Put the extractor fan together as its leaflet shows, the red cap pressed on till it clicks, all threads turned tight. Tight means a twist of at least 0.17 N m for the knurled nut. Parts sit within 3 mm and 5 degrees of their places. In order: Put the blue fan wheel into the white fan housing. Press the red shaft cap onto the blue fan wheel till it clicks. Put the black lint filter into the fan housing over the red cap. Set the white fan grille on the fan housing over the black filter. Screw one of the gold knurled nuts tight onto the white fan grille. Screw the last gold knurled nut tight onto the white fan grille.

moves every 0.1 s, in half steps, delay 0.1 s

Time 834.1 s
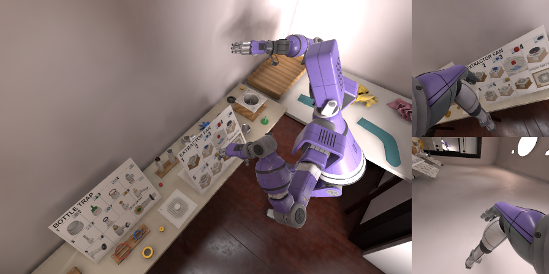C555 R537698520419545538441440446096t515488623i521606624m504606625r487607622e651715550 L524732379500600500590500456096t515512623i521394624m504394625r487393622e572733319

R575592580440544442500
R582584561446538446500
R586570546455532450500
R584556534461526454500
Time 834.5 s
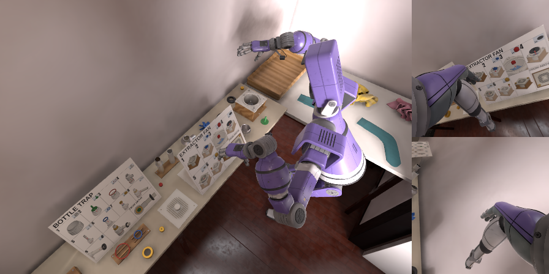C555 R555718536457586528410457491096t515488623i521606624m504606625r487607622e660716550 L524732379500600500590500456096t515512623i521394624m504394625r487393622e572733319

R581544522467520458500
R577534513472516463500
R564526505477512469500
R555518501479508474500
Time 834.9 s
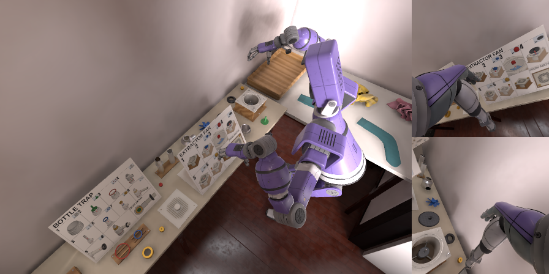C555 R572727539486598511402484511096t515488623i521606624m504606625r487607622e667717549 L524732379500600500590500456096t515512623i521394624m504394625r487393622e572733319

R544514499484506479500
R532508498489504485500
R519504498494502492500
R509502500
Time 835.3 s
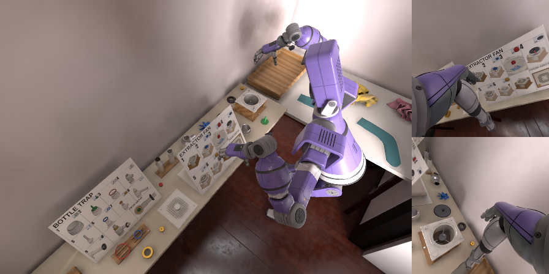C555 R581730539499600501401499516096t515488623i521606624m504606625r487607622e670718549 L524732379500600500590500456096t515512623i521394624m504394625r487393622e572733319

R503502501499500498500
R500500500
hold
hold
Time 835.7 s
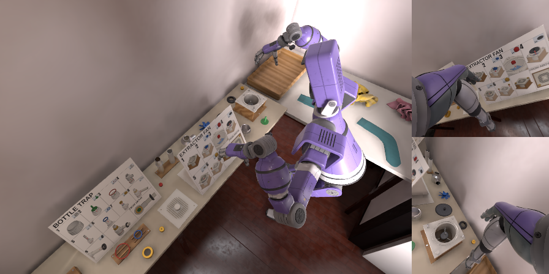C555 R582730539500600500401500516096t515488623i521606624m504606625r487607622e670718549 L524732379500600500590500456096t515512623i521394624m504394625r487393622e572733319

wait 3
L497500504502502499500
L497502508e494500505
L495502513502504499500e490502507
L494502516502506499500e488504508
